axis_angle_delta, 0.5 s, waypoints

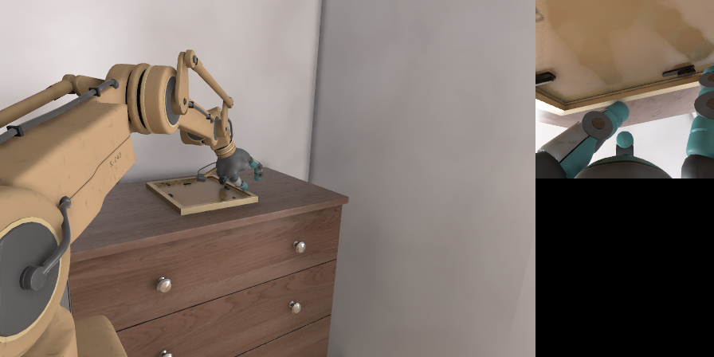R 650 605 38, 53 6 -85, 55 73 40, 72, tips 0 -6 117, 76 44 115, -40 23 120. Camera 72 -307 340, 57 78 -25, 81 -58 5

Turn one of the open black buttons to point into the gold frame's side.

position: -0.3 -0.8 0.4; rotation: 0.82 0.13 -0.56 4.9; gripper: 7.3; thumb: 0.0 -0.7 0.4; index: -0.6 -0.3 0.4; middle: 0.0 0.0 0.0
